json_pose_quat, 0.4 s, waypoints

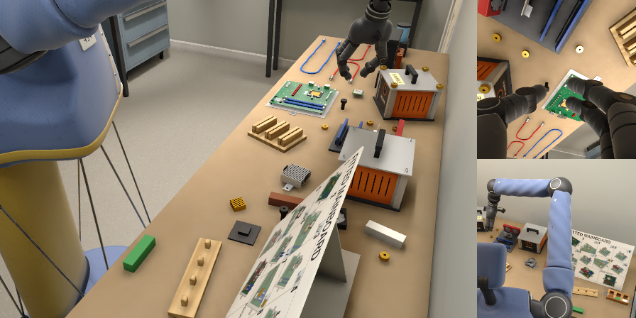R 850 126 195, -4 30 -95, -100 -1 4, 27, tips 0 -26 177, 15 24 178, -15 24 178. Base. Camera 463 -979 662, 4 82 -57, 100 -4 1
{"arm": {"position": [0.850, 0.126, 0.195], "rotation": [0.092, -0.699, 0.698, 0.121], "gripper": 0.027, "thumb": [0.000, -0.026, 0.177], "index": [0.015, 0.024, 0.178], "middle": [-0.015, 0.024, 0.178]}, "base": [0.000, 0.000, 0.000]}

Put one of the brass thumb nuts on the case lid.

{"arm": {"position": [0.934, 0.146, 0.066], "rotation": [-0.001, -0.680, 0.733, 0.003], "gripper": 0.028, "thumb": [0.000, -0.025, 0.177], "index": [0.015, 0.023, 0.178]}, "base": [0.000, 0.000, -0.001]}
